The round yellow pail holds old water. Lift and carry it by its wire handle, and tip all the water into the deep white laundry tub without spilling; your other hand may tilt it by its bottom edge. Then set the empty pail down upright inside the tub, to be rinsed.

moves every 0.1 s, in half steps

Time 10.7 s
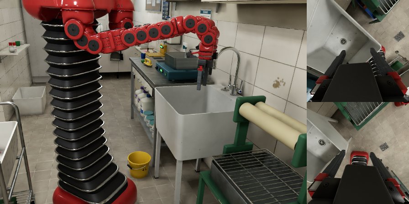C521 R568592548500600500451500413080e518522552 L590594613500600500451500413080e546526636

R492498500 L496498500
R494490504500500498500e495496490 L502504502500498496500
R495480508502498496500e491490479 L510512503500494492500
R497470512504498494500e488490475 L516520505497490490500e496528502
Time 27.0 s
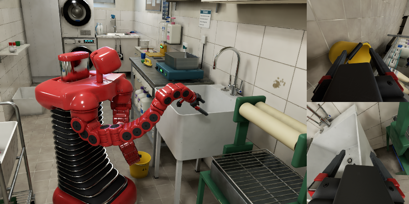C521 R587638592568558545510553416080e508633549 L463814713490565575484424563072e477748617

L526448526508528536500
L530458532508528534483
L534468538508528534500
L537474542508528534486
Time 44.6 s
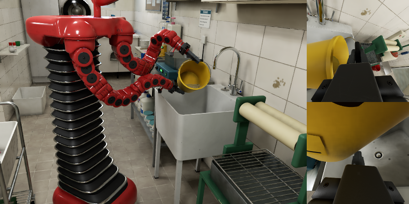C521 R563639664573550547510560421000e473626609 L579578638576556469508444418015e507570691

hold
hold
hold
hold
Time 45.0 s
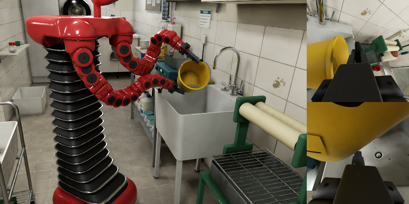C521 R563639664573550547510560421000e473626609 L579578638576556469508444418015e507570691

hold
hold
hold
hold
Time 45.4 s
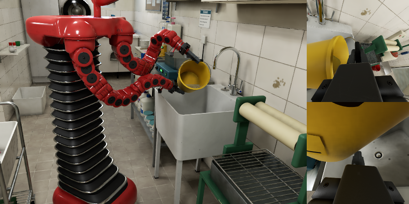C521 R563639664573550547510560421000e473626609 L580578638576556469508444418015e507570691

hold
hold
hold
hold
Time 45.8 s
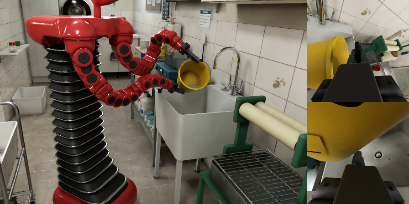C521 R563639664573550547510560421000e473626609 L579578638576556469508444418015e507570691

hold
hold
hold
hold
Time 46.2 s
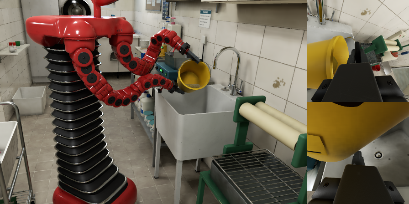C521 R563639664573550547510560421000e473626609 L579578638576556469508444418015e507570691

hold
hold
hold
hold
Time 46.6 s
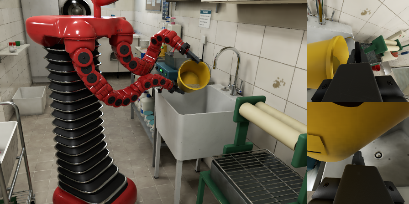C521 R563639664573550547510560421000e473626609 L580578638576556469508444418015e507570691

hold
hold
hold
hold
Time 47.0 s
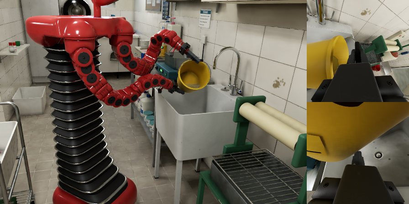C521 R563639664573550547510560421000e473626609 L579578638576556469508444418015e507570691

hold
hold
hold
hold
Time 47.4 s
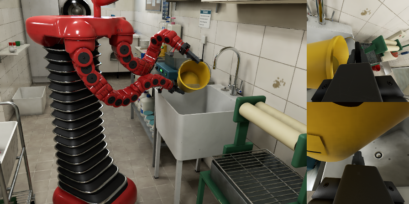C521 R563639664573550547510560421000e473626609 L579578638576556469508444418015e507570691

R494494506502498500500 L494494502500500498500
R491492517504496498500 L493494508
R484488531510490495500 L486494525502496498500
R475486546512484495500 L480496539502494498500
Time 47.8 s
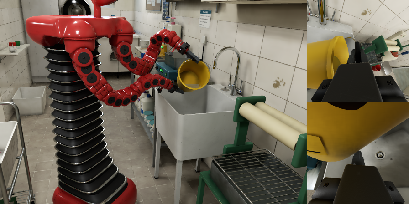C521 R562639667572548550512562423000e472626610 L579578639577557470509444417015e506570692

R468484558516480493500 L473498556504490498500
R464482566517476491500 L470500564504490500500
R466482564517476491500 L470500566504490500500
R468480558515478491500 L472502560506490500500
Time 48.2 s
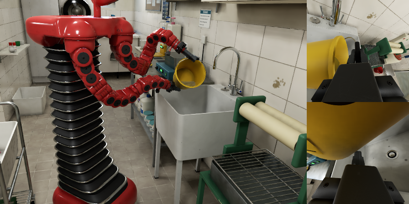C521 R556638678566540563524568431000e471628610 L574578650579557475514445417015e498569697

R475476548515484491500 L479502543
R484476535514490493500 L484500529506496502500
R491476523514494493500 L489500515506498502500
R495476518512496495500 L493500508508498501500
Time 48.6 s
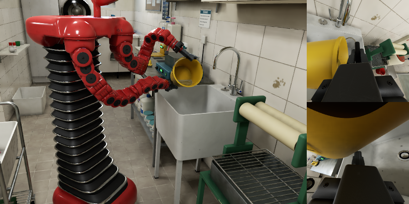C521 R552636686562533571532572438000e470628611 L572578656579558479516447417015e494569700

R495476516512498495500 L494500504508500501500
R495478516510498495500 L494500502508500501500
R495478514510500495500 L494500500508500501500
R495478514512500495500 L494500500508500501500
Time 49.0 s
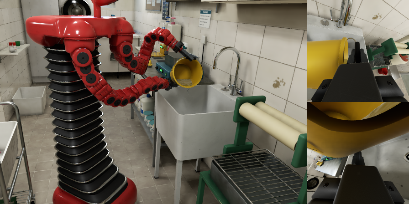C521 R552633689561528574534575443000e470628612 L572579656579559481517451415015e494568700

R495478514512500495500 L494500500510500501500
R495478514510498497500 L494500500510500501500
R495478514510498497500 L494500500510500501500
R495476514510498497500 L494498500510500501500
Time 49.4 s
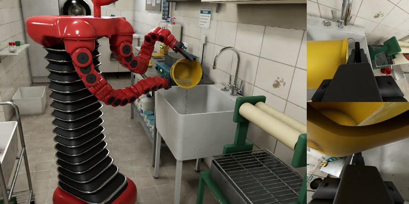C521 R551631693560524576536578448000e470628613 L571579657578561484517455412015e495567699

R495478512512498495500 L494498500510500501500e490490495
R495476512512500495500 L494498498512500501500
R495478512510500495500 L494498498512500501500
R495480512510500497500 L494498498512500501500
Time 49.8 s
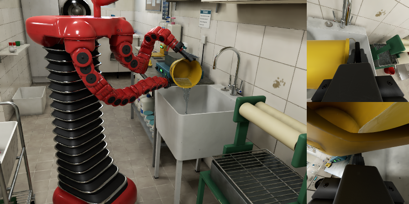C521 R550628696560518578538580453000e469628614 L571580657577563488518460410015e495565698

R495480512510498497500 L496500498512500501500
R495480512510498497500 L496500496512500501500
R495478512510498495500 L496500496512500501500
R493476514510498495500 L494502496512500501500
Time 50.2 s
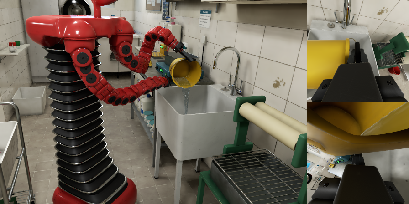C521 R549626698559513580539582458000e470628614 L571580656576564492519466408015e496563696

R491474519512496497500 L494504498514500501500
R491472521514496497500 L494506498516502503500
R491468523516496497500 L494506496520502503500e507490484
R491464523518498495500 L494508496520502503500
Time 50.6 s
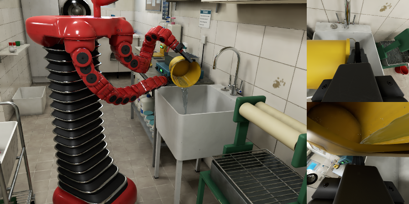C521 R548622703557506582541584465000e471628615 L570582656575566498519476405015e498561693

R491466519516498495500 L494508496520502503500e519502485
R493472514512498495500 L496504498514500503500e531512488
R496480506508498498500 L498500498508500501500e528518494
Le514514499
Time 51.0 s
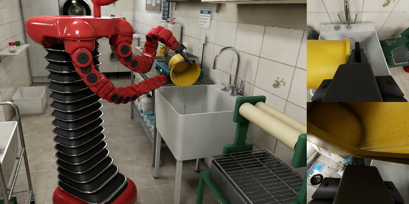C521 R547618706556498583544586472000e471627617 L570583656574568505519486403015e503561690

hold
L496498500500500498500
hold
hold
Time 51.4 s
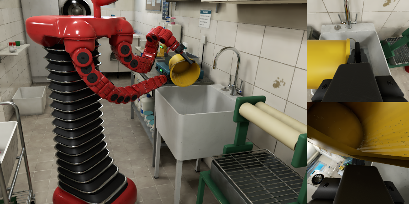C521 R547617706556498583544586473000e472627617 L570583656574567506520487403015e503561690

hold
hold
hold
hold
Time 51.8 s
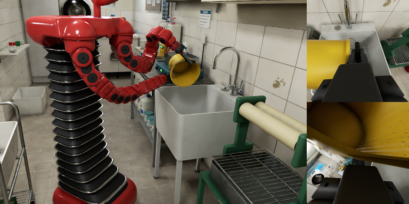C521 R547617706555498583544586473000e472627617 L570583656574567506520487403015e503561690

hold
hold
hold
hold
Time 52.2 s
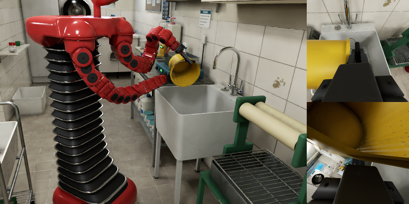C521 R547617706555498583544586473000e472627617 L570583656574567506520487403015e503561690

hold
hold
hold
hold
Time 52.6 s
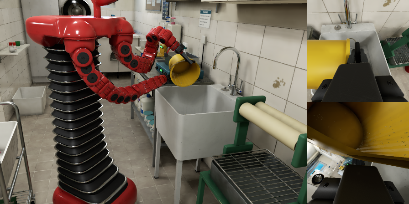C521 R547617706555498583544586473000e472627617 L570583656574567506520487403015e503561690

hold
hold
hold
hold
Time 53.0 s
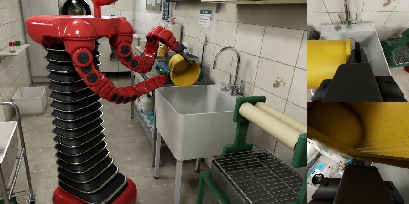C521 R547617706555498583544586473000e472627617 L570583656574567506520487403015e503561690

hold
hold
hold
hold
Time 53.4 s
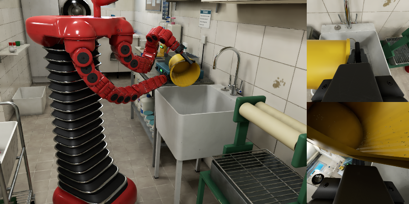C521 R547617706555498583544586473000e472627617 L570583656574567506520487403015e503561690

hold
hold
hold
hold
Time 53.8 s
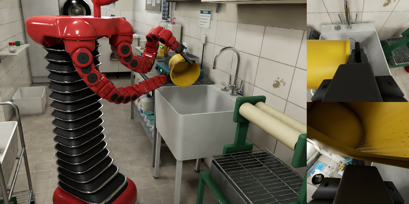C521 R547617706555498583544586473000e472627617 L570583656574567506520487403015e503561690

hold
hold
hold
R497506490496502500500 L494496504492500499500
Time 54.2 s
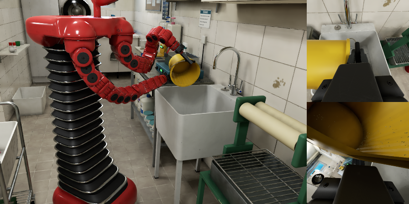C521 R547617706555498583544586473000e472627617 L570583656574567506520487403015e503561690

R501518482490504501500 L493494510484500495500e462510528
R502534474480506501500 L491486521472500494500e439518546
R506544466474506504500 L492480531463500492500e433524552
R511552453468508504500 L492476537459500493500
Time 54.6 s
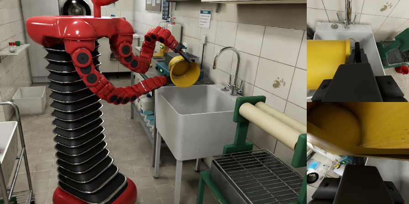C521 R547623704557507582542583464000e470628616 L569582658576565495518472406015e496563696

R514558443464510504500 L492478539461498490500
R518558433460512504500 L492482537469498492500
R519554425458512505500e501504486 L492486533478496493500
R519550419456512507500 L492490527484498495500
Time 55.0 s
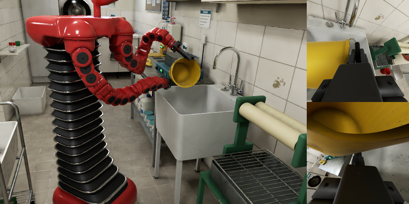C521 R549632695559525577538575446000e469628614 L569579663579559483516453413015e488570704

R521544413456512507500 L493492522488496497500
R522532408456512507500 L493494522490496499500
R522522406456512505500 L492494527490496499500
R522510404456512505500 L490494531484496499500
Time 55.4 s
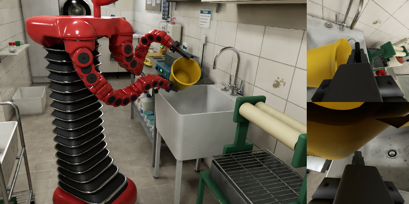C521 R553641679561549562531557424000e472626611 L569578668582552478514444418014e483574706

R522500404456512505500 L490494533480496499500
R520488405456512505500 L490496531480496499500
R520478405456512505500 L492496525482496499500
R518468411458510505500 L493496516486498499500
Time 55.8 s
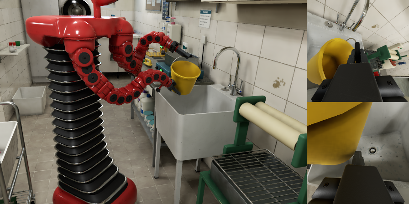C521 R557641663562565543525535410000e477620610 L568577673584548475515435426015e480579709

R515468419462510504500 L495500512490500499500
R510486429474506504500 L501520514
R504506442 L509544519496500500500
R503516452496502500500 L516568525
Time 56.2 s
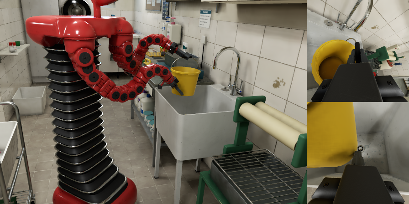C521 R559638650562573529521520404000e481614609 L568581676584546472514431429015e479584709

R500514464 L520588529
R499508476e499510490 L520600531e489586481
R499506482500500500540e501508488 L522612533e491588477
R499504486500500500540e503506488 L522618533e492588472
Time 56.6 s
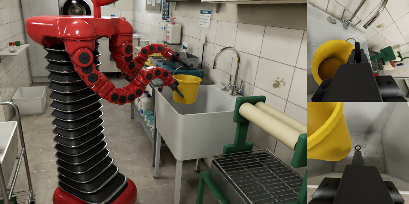C521 R560640646562573529521520404000e480617606 L572596681585545472514431429015e477599706

R499502488500500500540 L524620529e496586470
R498502492500500500540 L521622523e498584468
R496500496500500500540 L519622521e496580466
R496498498500500500528 L515624517e498576466
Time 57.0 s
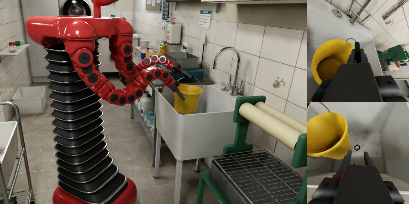C521 R560641644562573529521520404039e480618605 L577618685585545472514431429015e477615700

L513624511e498574464
L508624505e498572464
L506620504e500568464
L502608502e498558468
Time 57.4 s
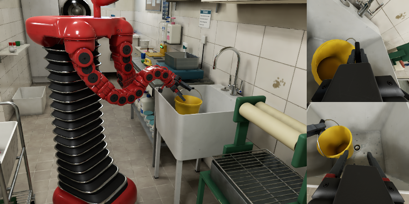C521 R560641644562573529521520404060e480618605 L580643687585545472514431429015e477629693

L500590502e498548472
L498566498e501534480
L496542500e499520488
L496520500e500510494
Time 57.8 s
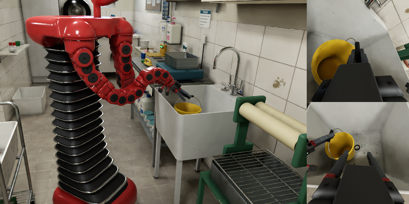C521 R560641644562573529521520404060e480618605 L580657688584546472515431429015e477636689

Le502502500
hold
hold
L498494498500500498500
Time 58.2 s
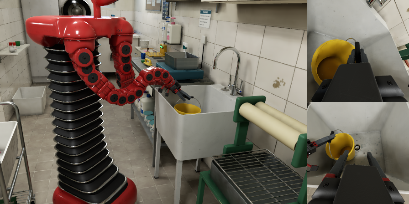C521 R560641644562573529521520404060e480618605 L580658688584547472515431429015e476636689

hold
hold
hold
hold
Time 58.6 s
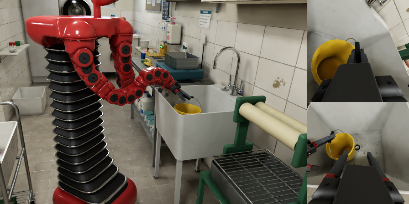C521 R560641644562573529521520404060e480618605 L580658688584546472515431429015e476637689

L498494500
hold
hold
hold
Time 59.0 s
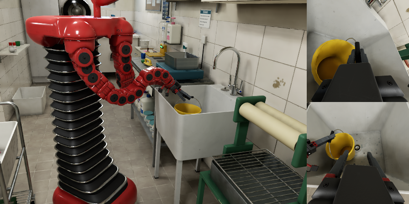C521 R560641644562573529521520404060e480618605 L580658688584546472515431429015e476636689

hold
L496500500
L496504500
L498508500
